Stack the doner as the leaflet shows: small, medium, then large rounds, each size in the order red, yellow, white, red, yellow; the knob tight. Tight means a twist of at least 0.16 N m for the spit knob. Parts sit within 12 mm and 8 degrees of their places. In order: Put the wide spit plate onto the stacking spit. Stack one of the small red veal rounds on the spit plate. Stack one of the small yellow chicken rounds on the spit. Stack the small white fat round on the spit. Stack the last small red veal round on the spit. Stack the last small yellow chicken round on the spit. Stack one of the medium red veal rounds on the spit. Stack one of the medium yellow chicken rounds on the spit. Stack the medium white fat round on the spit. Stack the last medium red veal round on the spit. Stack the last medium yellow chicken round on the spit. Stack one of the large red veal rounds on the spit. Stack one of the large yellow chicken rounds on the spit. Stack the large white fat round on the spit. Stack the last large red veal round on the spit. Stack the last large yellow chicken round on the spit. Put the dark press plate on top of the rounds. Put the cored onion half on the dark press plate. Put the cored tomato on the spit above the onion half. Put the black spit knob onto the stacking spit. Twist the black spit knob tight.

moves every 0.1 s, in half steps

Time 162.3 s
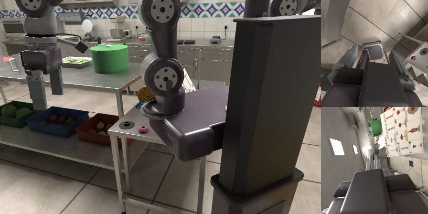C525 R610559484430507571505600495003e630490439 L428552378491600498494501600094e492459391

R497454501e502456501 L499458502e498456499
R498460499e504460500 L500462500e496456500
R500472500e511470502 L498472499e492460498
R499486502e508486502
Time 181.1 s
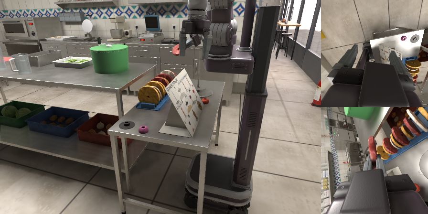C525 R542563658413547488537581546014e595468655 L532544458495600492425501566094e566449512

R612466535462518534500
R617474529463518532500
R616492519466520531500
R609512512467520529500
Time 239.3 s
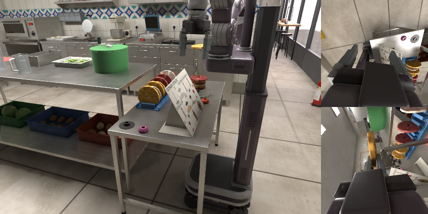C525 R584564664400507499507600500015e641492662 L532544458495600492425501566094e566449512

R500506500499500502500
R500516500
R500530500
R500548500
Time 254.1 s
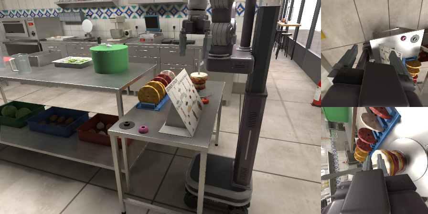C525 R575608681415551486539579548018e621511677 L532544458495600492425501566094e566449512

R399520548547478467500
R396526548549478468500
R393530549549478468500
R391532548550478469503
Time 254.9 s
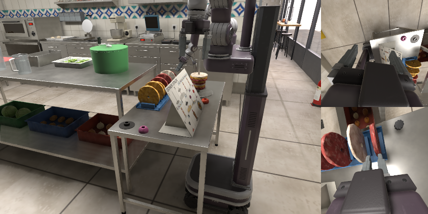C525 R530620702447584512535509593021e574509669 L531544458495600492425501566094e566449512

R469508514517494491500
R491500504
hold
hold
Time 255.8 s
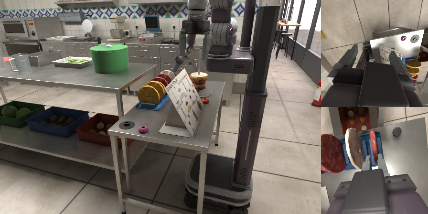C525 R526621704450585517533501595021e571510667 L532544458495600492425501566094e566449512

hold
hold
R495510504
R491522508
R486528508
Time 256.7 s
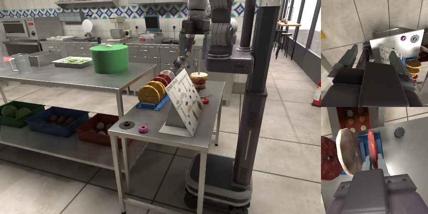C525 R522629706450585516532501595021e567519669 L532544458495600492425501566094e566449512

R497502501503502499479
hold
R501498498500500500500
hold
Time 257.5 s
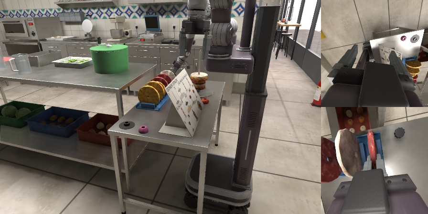C525 R521629706451585517533500594015e567519668 L532544458495600492425501566094e566449512

R503420499
R514388496502500504500
R529370489501500505500
R544370484502498508500
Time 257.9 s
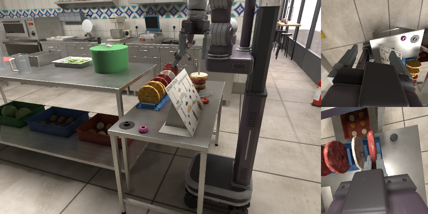C525 R525608705449584518533500594015e571499665 L531544458495600492425501566094e566449512

R552376482503498511500
R560382479502500513500
R564386477499502518500
R567396467487506527500
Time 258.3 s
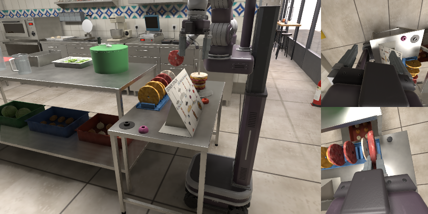C525 R537582700441579520534501594015e585478655 L532544458495600492425501566094e566449512

R570410455471512534500e574450469
R562430446459516539500
R553444441452516539500
R548452438447516539500
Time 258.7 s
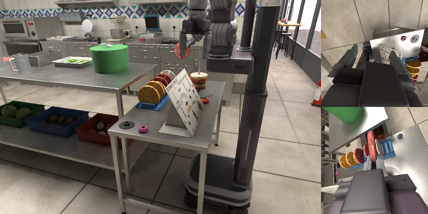C525 R551566689423564508538536585015e600470651 L532544458495600492425501566094e566449512

R548458440444516537500
R549464443445516535500
R553470445444516537500
R562478448442516536500
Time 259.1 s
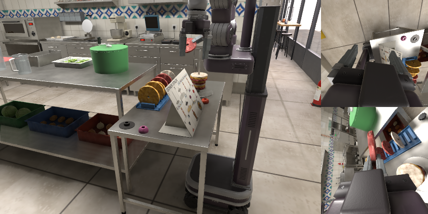C525 R562559676409542496532575557015e611471653 L532544458495600492425501566094e566449512

R570488451441516535500
R574504455443516534500
R574516460446516533500
R559526470454514527500
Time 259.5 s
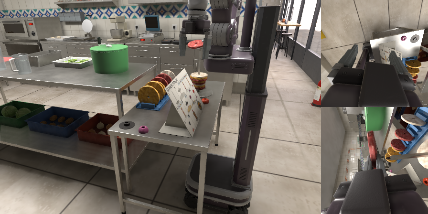C525 R579559666401516496515598517015e631483659 L532544458495600492425501566094e566449512

R540530479467510518500
R519520488481506510500
hold
R498500499
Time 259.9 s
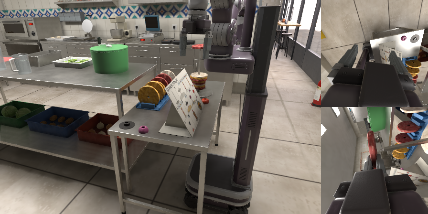C525 R584564663400507499507600500015e640492660 L532544458495600492425501566094e566449512

hold
hold
R498504499
R496514500
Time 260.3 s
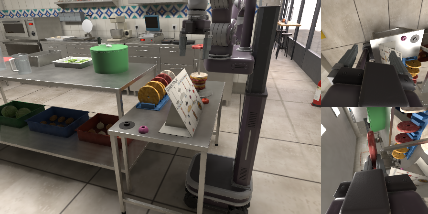C525 R584565663400507499507600500015e640493660 L532544458495600492425501566094e566449512

R496528500
R498544499
R498568499
R498590499
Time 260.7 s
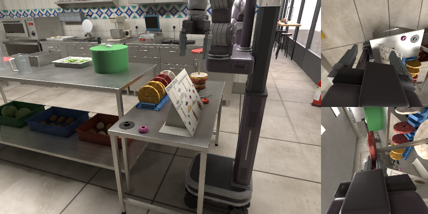C525 R584572663400507499507600500015e642503664 L532544458495600492425501566094e566449512

R498608499
R498616499
R497612498
R497606498
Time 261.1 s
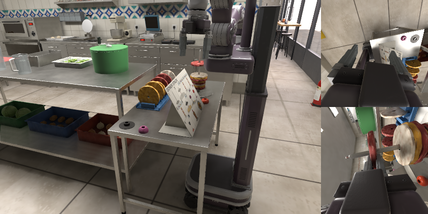C525 R584599663400506499506600500015e645528668 L532544458495600492425501566094e566449512

R497580498
R498554499499500497510
R498528499499500497505
R498510499
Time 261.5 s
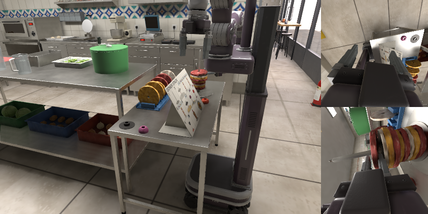C525 R584613663400507499507600500020e645541667 L532544458495600492425501566094e566449512

hold
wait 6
R498498499
hold
hold
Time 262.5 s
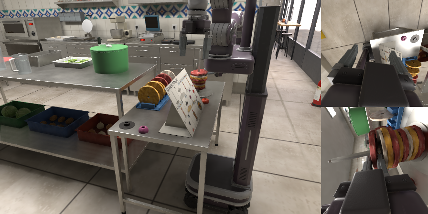C525 R584613663400507499507600500020e645541667 L532544458495600492425501566094e566449512

R525496501
R552494507503500499500
R553494540512498491500
R536496578524496479500
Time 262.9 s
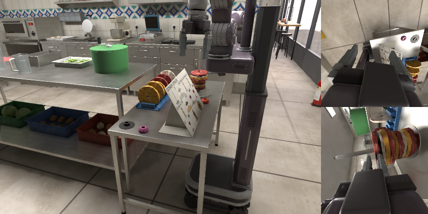C525 R591612665400508499508600502020e649538666 L532544458495600492425501566094e566449512

R487498599531496470500
R439500601535494467500
R406500591535494467500
R391500576534494469500
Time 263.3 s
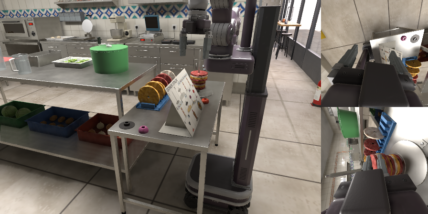C525 R582612688406533499531591528020e632526676 L532544458495600492425501566094e566449512

R383500562531494470500
R379500553531494470500
R376498542534494469500
R377496528534494469500
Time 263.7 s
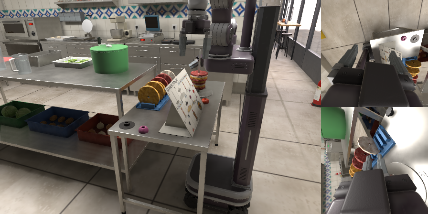C525 R556612701415553504547572551020e605516680 L532544458495600492425501566094e566449512

R376494507532494468500
R377494482533494466500e376454442 Le499500502
R392494447532492465500
R407492416527490465500
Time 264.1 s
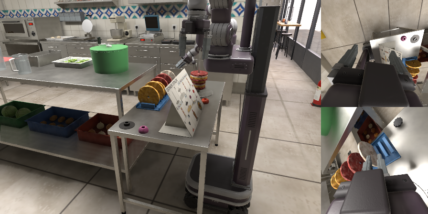C525 R529611698430569515558545568020e579506669 L532544459495600492425501566094e566449512

R424494396522488466500
R434494386517488466500
R443494384515486467500
R448494382510482467500
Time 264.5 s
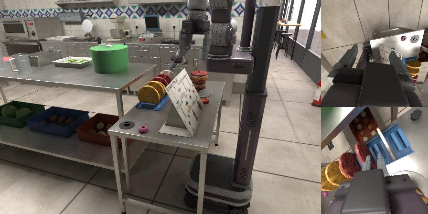C525 R514610674448583520560519578020e561497647 L531544458495600492425501566094e566449512

R447496379503478467500
R447496384498476467500
R456496408495478472500
R468498431494482478500e438482476 Le500500500
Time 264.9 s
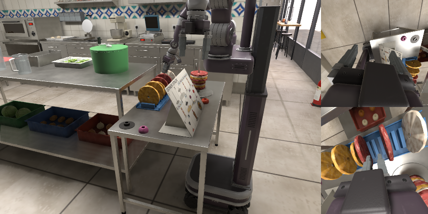C525 R502609650466593514549505587020e553495630 L531544458495600492425501566094e566449512

R475502444494484483500e420474491 Le500500500
R476504445496484484500e426480487 Le500500500
R477510443497482482500
R477516443498482483500
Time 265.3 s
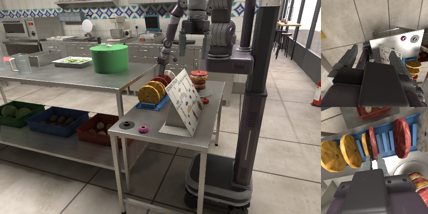C525 R497610638478597507538501593020e539492626 L531544458495600492425501566094e566449512

R483512458498488487500
R494504483
hold
hold
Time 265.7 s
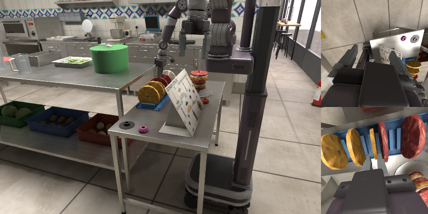C525 R494612632484599506533500594020e536494622 L531544458495600492425501566094e566449512

hold
hold
R503498502
hold
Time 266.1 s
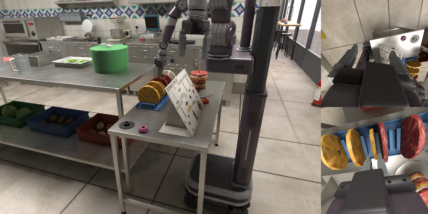C525 R494612632483598506533500594020e536494622 L531544458495600492425501566094e566449512

hold
R499510502
R495526501
R491548504
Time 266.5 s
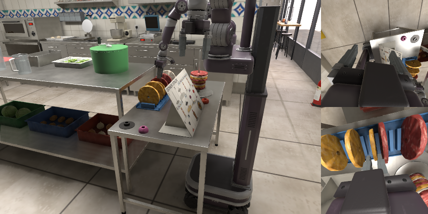C525 R494615632484598506533500594020e535497623 L531544458495600492425501566094e566449512

R489562503
R493556505
R495542504
R499522502
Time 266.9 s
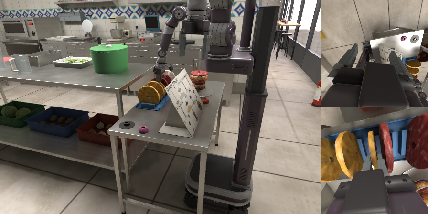C525 R491627633484599505533500594020e531508624 L531544458495600492425501566094e566449512

R500506500502498501480
hold
hold
hold
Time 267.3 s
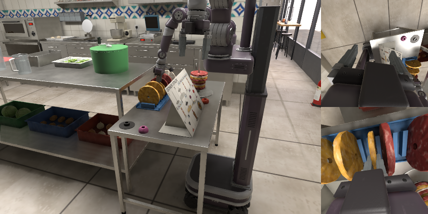C525 R491628633484598506532500595014e531509623 L531544458495600492425501566094e566449512

hold
hold
Re494496503 Le500500500
R502494501
R502462501
